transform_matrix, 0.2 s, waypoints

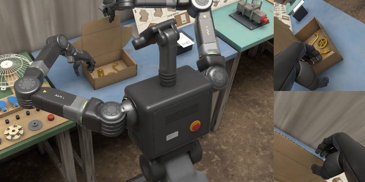R 618 -36 291, 25 0 -97, 97 -1 25, 27, tips 15 25 124, 21 68 125, 4 67 125, -13 68 122, -27 71 109. L 527 138 90, 1 -1 -100, 1 100 -1, 46, tips 15 -16 124, 21 -78 125, 4 -77 125, -12 -79 122, -27 -81 109. Base. Camera -693 582 1211, 62 -37 -69, -49 -87 3
right matrix: 0.007 0.967 0.254 0.618 1.000 -0.007 -0.002 -0.036 0.000 0.254 -0.967 0.291; gripper: 0.027; thumb: 0.015 0.025 0.124; index: 0.021 0.068 0.125; middle: 0.004 0.067 0.125; ring: -0.013 0.068 0.122; little: -0.027 0.071 0.109
left matrix: -1.000 0.005 0.006 0.527 0.005 1.000 -0.009 0.138 -0.007 -0.009 -1.000 0.090; gripper: 0.046; thumb: 0.015 -0.016 0.124; index: 0.021 -0.078 0.125; middle: 0.004 -0.077 0.125; ring: -0.012 -0.079 0.122; little: -0.027 -0.081 0.109
base: 0.000 0.000 0.000

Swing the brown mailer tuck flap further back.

right matrix: 0.000 0.967 0.254 0.621 1.000 0.001 -0.003 -0.036 -0.004 0.254 -0.967 0.272; gripper: 0.022; thumb: 0.015 0.026 0.124; index: 0.021 0.064 0.125; middle: 0.004 0.066 0.125; ring: -0.013 0.065 0.122; little: -0.027 0.068 0.109
left matrix: -1.000 0.000 0.002 0.526 0.000 1.000 -0.002 0.138 -0.002 -0.002 -1.000 0.082; gripper: 0.047; middle: 0.004 -0.078 0.126; ring: -0.012 -0.078 0.122
base: 0.000 -0.001 -0.001
